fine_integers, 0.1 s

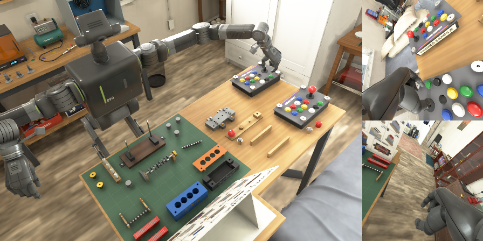R 370 -459 994, 0 0 -100, 95 -30 0, 19, tips 14 23 124, 15 71 126, 6 43 74, -10 41 66, -22 39 60. L 403 730 896, -28 15 -95, -93 -29 23, 20, tips 15 -23 124, 15 -72 126, 6 -44 74, -10 -40 66, -21 -39 60. Base. Camera 1084 -320 1735, -59 39 -70, 63 77 -10
36990,-45862,99352,25310,18594,26,1884,1445,2331,12383,1521,7100,12551,647,4328,7381,-971,4058,6562,-2157,3911,5955,40320,73014,89591,24309,-18406,-4952,1954,1488,-2298,12441,1473,-7151,12591,636,-4353,7434,-1019,-4023,6571,-2143,-3881,5950,0,0,0

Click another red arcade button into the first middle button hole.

37017,-46153,99190,25332,18610,45,1868,1457,2390,12386,1496,7030,12629,643,4327,7390,-978,4044,6512,-2139,3965,5909,40359,72743,89773,24324,-18411,-4987,1971,1500,-2282,12443,1456,-7094,12583,630,-4358,7450,-1020,-4021,6573,-2112,-3886,5963,-222,1108,-102
